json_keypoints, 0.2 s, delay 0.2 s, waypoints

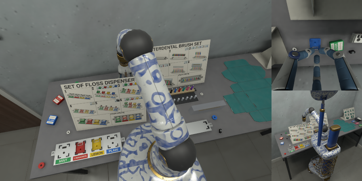R 575 105 86, 0 0 -100, 53 84 0, 15, tips 0 -15 147, 13 8 146, -13 8 147. Base. Head -10 57. Camera 10 139 801, 54 -10 -84, -17 -98 0
{"arm": {"points": [575.6, 104.8, 206.3, 566.2, 90.6, 86.2, 584.7, 120.0, 86.3], "thumb": [0.0, -15.2, 146.8], "index": [13.4, 7.7, 146.4], "middle": [-13.2, 7.9, 147.0]}, "base": [0.0, 0.0, 0.000], "head": [-0.174, 0.988]}

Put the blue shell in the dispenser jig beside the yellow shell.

{"arm": {"points": [571.1, 93.3, 162.1, 562.9, 79.2, 42.0, 581.4, 108.4, 42.3], "thumb": [0.0, -14.6, 146.9], "index": [13.5, 7.7, 146.4]}, "base": [0.4, -0.2, 0.000]}
